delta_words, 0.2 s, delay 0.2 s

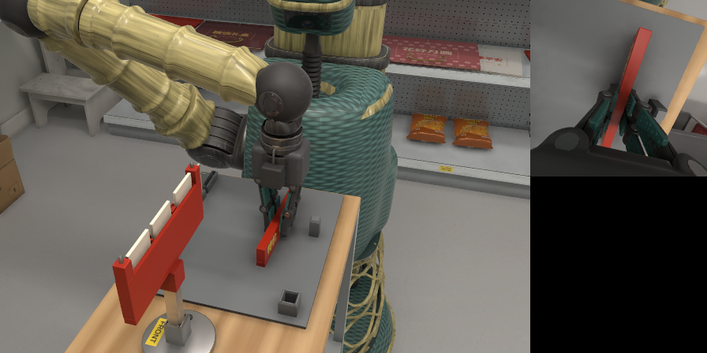R 23 564 704, 0 100 1, 94 0 -34, 14. Camera 588, 0 56 83, 100 0 0

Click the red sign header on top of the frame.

R left 1 up 29 tipaway 0 close 13
